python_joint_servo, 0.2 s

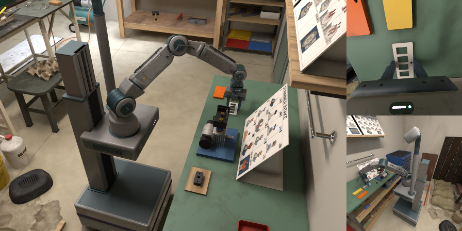R joints -52 50 -32 79 29 59 103, 571 330 19, 0 1 -100, 100 2 0, 50. Torso joints 383. Base. Camera 621 -967 987, -23 74 -63, 96 30 0
arm.servo_j([-0.900, 0.870, -0.554, 1.379, 0.500, 1.031, 1.799])
arm.gripper.move(0.050)
torso.move(0.383)
base.move(0.000, 0.000, 0.000)

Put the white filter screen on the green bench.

arm.servo_j([-0.899, 0.872, -0.552, 1.382, 0.501, 1.025, 1.796])
arm.gripper.move(0.045)
